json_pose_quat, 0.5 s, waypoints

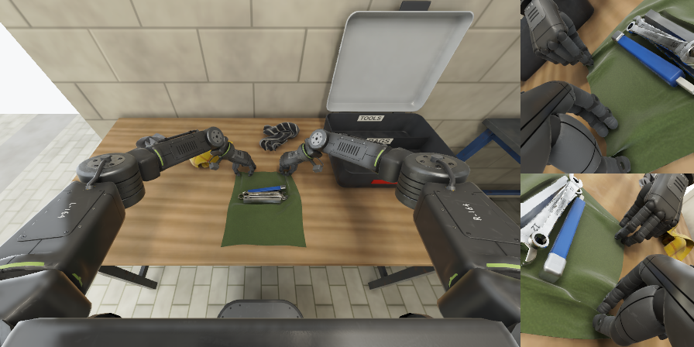R 587 -102 12, 1 1 -100, 17 99 1, 0, tips 12 35 103, 14 47 105, 5 38 53, -9 36 47, -18 36 43. L 589 63 13, 0 0 -100, -11 99 0, 29, tips 13 -18 104, 20 -60 105, 5 -60 105, -8 -34 56, -18 -33 50. Base. Head 0 52. Camera 129 0 604, 61 0 -79, 0 -100 0
{"right": {"position": [0.587, -0.102, 0.012], "rotation": [0.003, 0.086, 0.996, 0.003], "gripper": 0.000, "thumb": [0.012, 0.035, 0.103], "index": [0.014, 0.047, 0.105], "middle": [0.005, 0.038, 0.053], "ring": [-0.009, 0.036, 0.047], "little": [-0.018, 0.036, 0.043]}, "left": {"position": [0.589, 0.063, 0.013], "rotation": [0.001, -0.054, 0.999, -0.001], "gripper": 0.029, "thumb": [0.013, -0.018, 0.104], "index": [0.020, -0.060, 0.105], "middle": [0.005, -0.060, 0.105], "ring": [-0.008, -0.034, 0.056], "little": [-0.018, -0.033, 0.050]}, "base": [0.000, 0.000, 0.000], "head": [0.000, 0.907]}

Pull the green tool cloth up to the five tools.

{"right": {"position": [0.587, -0.102, 0.008], "rotation": [0.004, 0.093, 0.996, 0.000], "thumb": [0.014, 0.047, 0.098], "index": [0.016, 0.035, 0.100], "middle": [0.005, 0.037, 0.053], "little": [-0.018, 0.035, 0.043]}, "left": {"position": [0.590, 0.063, 0.010], "gripper": 0.010, "thumb": [0.014, -0.034, 0.100], "index": [0.019, -0.053, 0.103], "middle": [0.005, -0.053, 0.103], "ring": [-0.008, -0.034, 0.054], "little": [-0.017, -0.033, 0.048]}}
